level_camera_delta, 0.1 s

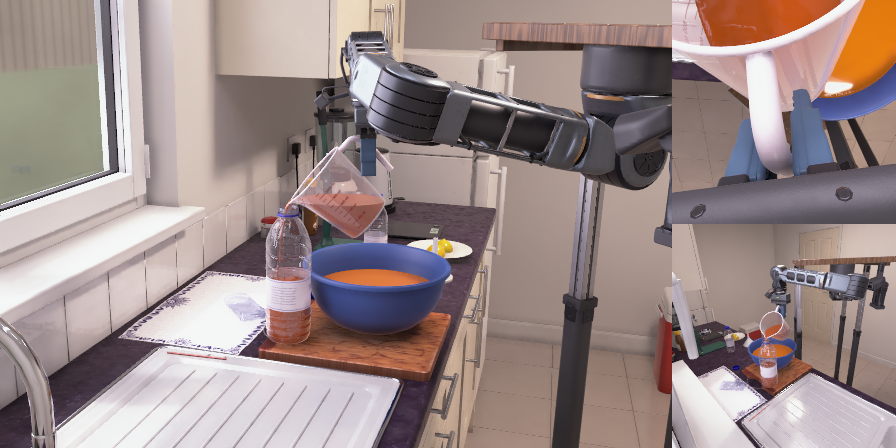R 68 278 1488, 4 100 1, 1 -1 100, 16. Camera 1565, 0 25 97, 100 -2 0

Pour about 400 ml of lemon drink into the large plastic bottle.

R500497500500500501484
